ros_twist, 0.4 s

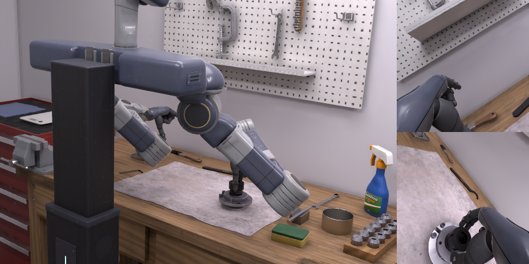R 436 -116 82, -1 1 -100, 89 45 0, 53, tips 15 13 125, 23 81 125, 6 81 125, -10 41 66, -21 39 59. L 601 299 161, 58 -22 -78, -79 10 -61, 69, tips 15 10 123, 15 -104 124, 6 -43 75, -10 -41 67, -21 -39 59. Base. Camera -932 -956 677, 78 57 -26, 60 -80 4

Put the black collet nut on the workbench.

right_twist: {linear: {x: 0.003, y: -0.001, z: 0.002}, angular: {x: 0.00, y: 0.00, z: -2.06}}
right_gripper: {position: 0.043}
right_thumb: {thumb_x: 0.001, thumb_y: 0.014, thumb_z: 0.000}
right_index: {index_x: 0.000, index_y: -0.012, index_z: 0.000}
right_middle: {middle_x: 0.000, middle_y: -0.012, middle_z: 0.000}
right_ring: {ring_x: 0.000, ring_y: 0.000, ring_z: 0.000}
right_little: {little_x: 0.000, little_y: 0.000, little_z: 0.000}
left_twist: {linear: {x: 0.000, y: 0.001, z: -0.001}, angular: {x: 0.00, y: 0.00, z: 0.00}}
left_gripper: {position: 0.069}
left_thumb: {thumb_x: 0.000, thumb_y: 0.000, thumb_z: 0.000}
left_index: {index_x: 0.000, index_y: 0.000, index_z: 0.000}
left_middle: {middle_x: 0.000, middle_y: 0.000, middle_z: 0.000}
left_ring: {ring_x: 0.000, ring_y: 0.000, ring_z: 0.000}
left_little: {little_x: 0.000, little_y: 0.000, little_z: 0.000}
cmd_vel: {linear: {x: 0.000, y: 0.000}, angular: {z: 0.000}}
